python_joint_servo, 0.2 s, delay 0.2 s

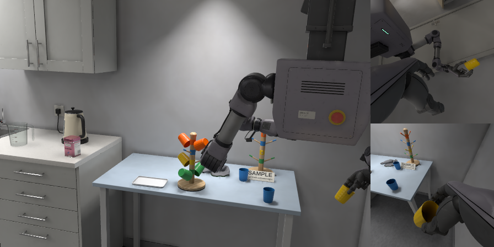R joints -21 8 130 32 -77 18, 337 -183 988, -15 52 -84, 99 4 -15, 51, tips 15 12 125, 23 78 126, 5 78 125, -12 43 56, -28 40 51. L joints 3 25 126 110 -85 -127, 383 87 1188, 47 -84 -26, 84 52 -17, 70, tips 14 -4 124, 24 -89 125, 5 -89 125, -11 -40 66, -27 -38 59. Torso joints 616. Base. Camera -1181 71 1568, 92 31 -22, 33 -95 3
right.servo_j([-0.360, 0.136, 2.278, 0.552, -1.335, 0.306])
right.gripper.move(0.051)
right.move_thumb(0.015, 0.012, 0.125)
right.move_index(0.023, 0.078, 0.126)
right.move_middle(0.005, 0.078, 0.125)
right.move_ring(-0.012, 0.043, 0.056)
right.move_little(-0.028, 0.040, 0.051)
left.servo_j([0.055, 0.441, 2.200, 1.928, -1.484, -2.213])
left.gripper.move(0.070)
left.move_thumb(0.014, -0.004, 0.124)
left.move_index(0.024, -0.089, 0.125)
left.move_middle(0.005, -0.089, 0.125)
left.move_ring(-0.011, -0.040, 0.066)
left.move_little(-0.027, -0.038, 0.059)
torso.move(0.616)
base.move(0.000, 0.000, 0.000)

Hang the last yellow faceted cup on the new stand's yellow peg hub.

right.servo_j([-0.189, 0.094, 2.054, 0.905, -1.380, 0.398])
right.gripper.move(0.036)
right.move_thumb(0.016, 0.024, 0.124)
right.move_index(0.022, 0.071, 0.125)
right.move_middle(0.005, 0.072, 0.124)
left.servo_j([0.014, 0.389, 2.115, 1.873, -1.534, -2.325])
left.move_thumb(0.015, -0.004, 0.124)
left.move_index(0.024, -0.090, 0.125)
left.move_ring(-0.012, -0.040, 0.065)
